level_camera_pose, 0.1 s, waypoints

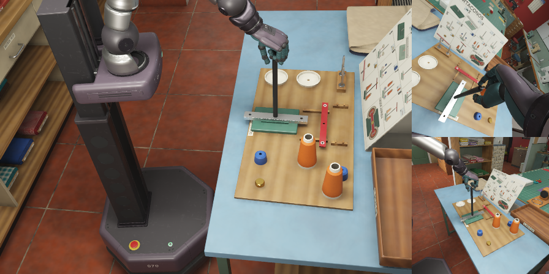R 101 917 1150, -1 100 1, 98 1 -19, 13, tips 15 27 125, 15 67 126, 6 43 74, -10 40 66, -22 40 59. Base. Camera 1186, -8 73 68, 99 11 0
R525729538499600501598501481013t500500500i500500500m500500500r500500500l500500500 B500500500

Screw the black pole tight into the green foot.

R526728538500600500590500543013t501500500i501501500l500500499
